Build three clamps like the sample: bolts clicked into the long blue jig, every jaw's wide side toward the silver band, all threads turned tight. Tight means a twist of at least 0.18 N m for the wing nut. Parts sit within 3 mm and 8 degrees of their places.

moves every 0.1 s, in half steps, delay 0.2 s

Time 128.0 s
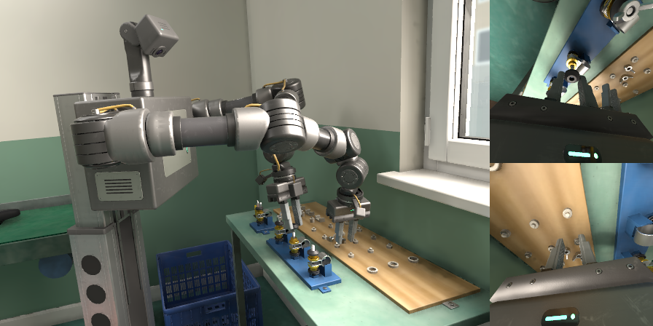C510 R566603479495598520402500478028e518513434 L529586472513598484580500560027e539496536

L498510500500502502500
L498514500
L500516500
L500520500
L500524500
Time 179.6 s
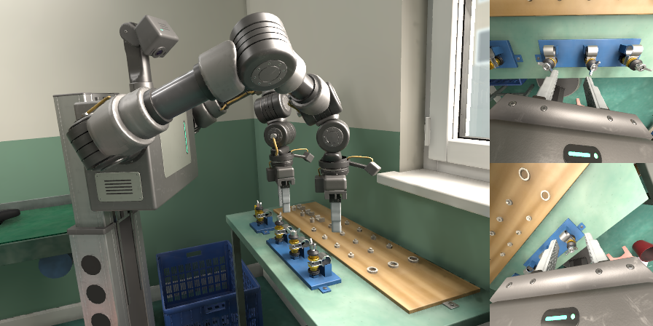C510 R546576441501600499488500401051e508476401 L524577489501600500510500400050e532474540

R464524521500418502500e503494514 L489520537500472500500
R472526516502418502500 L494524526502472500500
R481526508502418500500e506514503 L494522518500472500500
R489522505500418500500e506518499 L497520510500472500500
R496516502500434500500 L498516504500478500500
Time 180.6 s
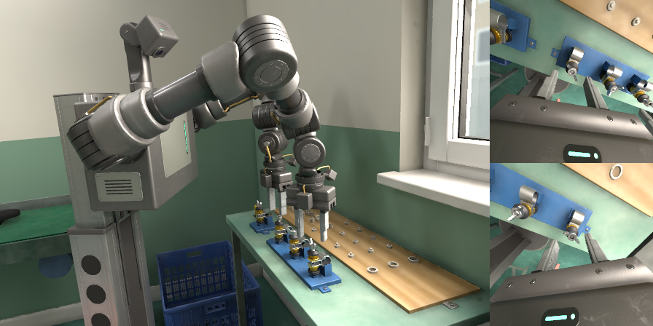C510 R536584447500600500581500441051e509478403 L521584499500600500545500411050e536479547

L500500500500460500500
L500500500500458500500
L500502500500470500500
L502514502500484500500
L506526503
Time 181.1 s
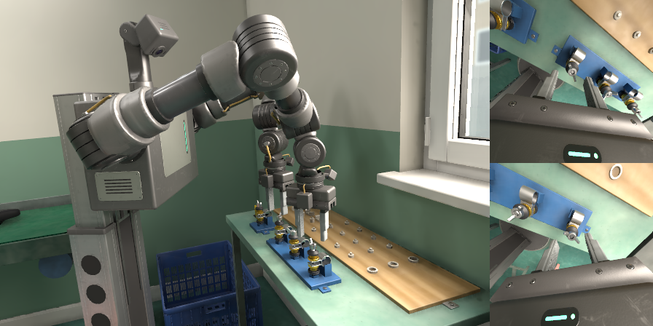C510 R536584447500600500581500441051e509478403 L521584499500600500564500423050e536479547

L506532503
L502526500
L500514500
L498506500
L500502500
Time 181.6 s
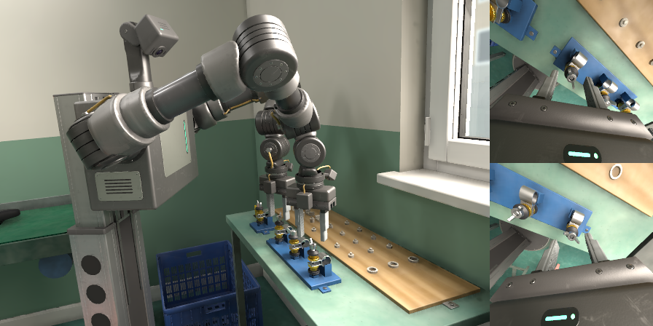C510 R536584447500600500581500441051e509478403 L521590500500600500567500426050e537484546

hold
hold
L500500502500500500460
L500500500500500500460
L500500500500500500460
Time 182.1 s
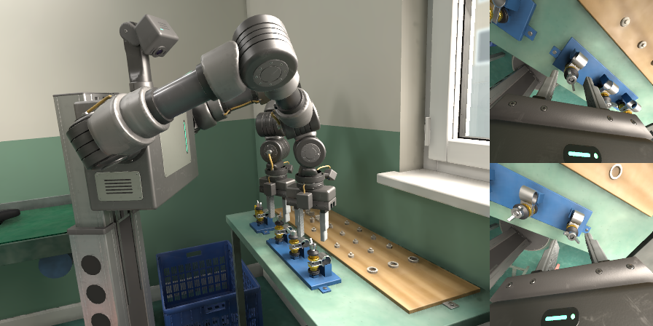C510 R536584447500600500581500441051e509478403 L522590500500600500567500426050e537484546

L500498500500500500462
hold
hold
L498500500
L494500497
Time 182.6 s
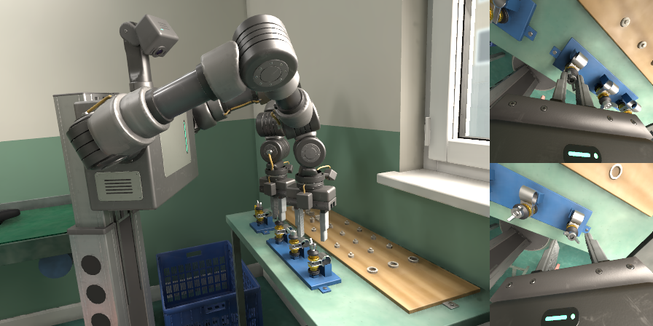C510 R536584447500600500581500441051e509478403 L522590500500600500567500426017e537484546

L490500497
hold
L496504498
L498510500
L498516500
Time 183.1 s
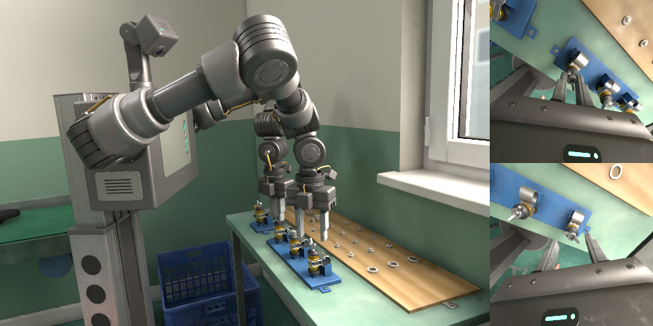C510 R536584447500600500581500441051e509478403 L520590499501600500567500426017e537485545

L500522500
L500524502
L500520502
L500512502
L500504502
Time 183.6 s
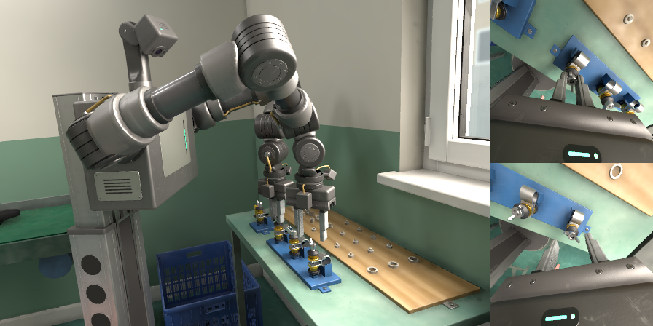C510 R536584447500600500581500441051e509478403 L520592499501600500567500426017e538486545

L500498502
L500496502
hold
hold
hold
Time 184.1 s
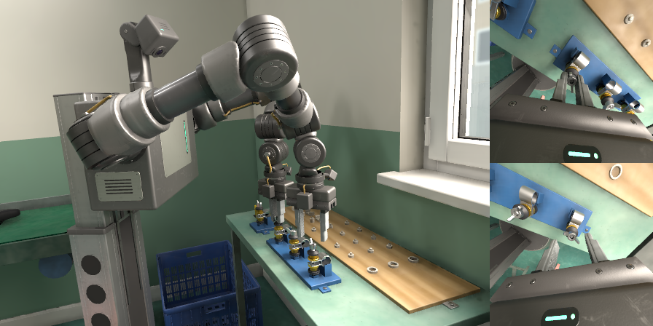C510 R536584447500600500581500441051e509478403 L520591499500600500567500426016e538486546

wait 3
L500500500
L500504500
L500510500
L500516502
L500522502
L500524502
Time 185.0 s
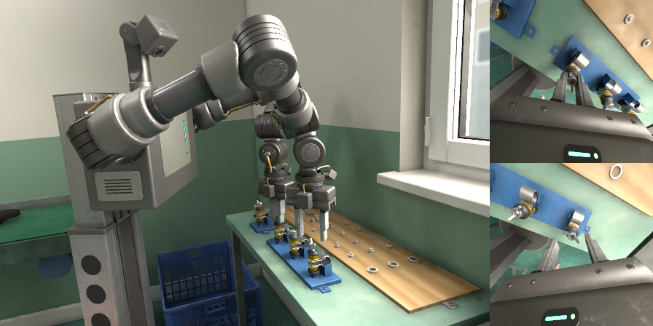C510 R536584447500600500581500441051e509478403 L520592499500600500567500426016e538486545

hold
L500518502e501508494
L500512502
L500506502
hold
